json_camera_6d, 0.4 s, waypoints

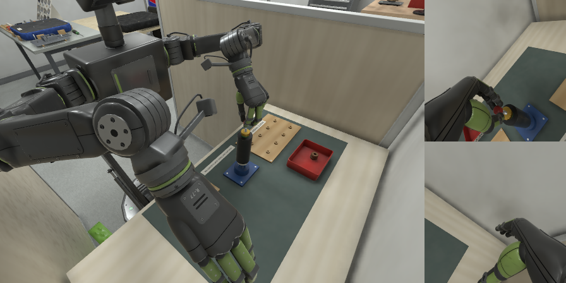R 8 156 324, 3 73 68, 77 42 -48, 96, tips 15 -12 123, 21 106 124, 4 106 125, -13 107 122, -28 104 102. L 107 -64 645, 3 73 68, -51 -57 64, 10, tips 15 -31 124, 24 -55 125, 6 -57 125, -10 -43 56, -22 -42 51. Base. Camera 645, -3 -73 -68
{"right": {"position": [0.008, 0.156, 0.324], "rotation": [0.643, -0.535, 0.548, 0.766, 0.424, -0.484], "gripper": 0.096, "thumb": [0.015, -0.012, 0.123], "index": [0.021, 0.106, 0.124], "middle": [0.004, 0.106, 0.125], "ring": [-0.013, 0.107, 0.122], "little": [-0.028, 0.104, 0.102]}, "left": {"position": [0.107, -0.064, 0.645], "rotation": [-0.861, 0.362, -0.358, -0.508, -0.575, 0.641], "gripper": 0.010, "thumb": [0.015, -0.031, 0.124], "index": [0.024, -0.055, 0.125], "middle": [0.006, -0.057, 0.125], "ring": [-0.010, -0.043, 0.056], "little": [-0.022, -0.042, 0.051]}, "base": [0.000, 0.000, 0.000]}

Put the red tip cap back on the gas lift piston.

{"right": {"position": [0.008, 0.156, 0.324], "rotation": [0.643, -0.535, 0.549, 0.766, 0.423, -0.484], "gripper": 0.096, "thumb": [0.015, -0.012, 0.123], "index": [0.021, 0.106, 0.124], "middle": [0.004, 0.106, 0.125], "ring": [-0.013, 0.107, 0.122], "little": [-0.028, 0.104, 0.102]}, "left": {"position": [0.107, -0.049, 0.658], "rotation": [-0.861, 0.361, -0.358, -0.508, -0.574, 0.642], "gripper": 0.000, "thumb": [0.016, -0.042, 0.121], "index": [0.023, -0.051, 0.124], "middle": [0.006, -0.051, 0.122], "ring": [-0.010, -0.042, 0.056], "little": [-0.021, -0.041, 0.051]}, "base": [0.000, 0.000, 0.000]}
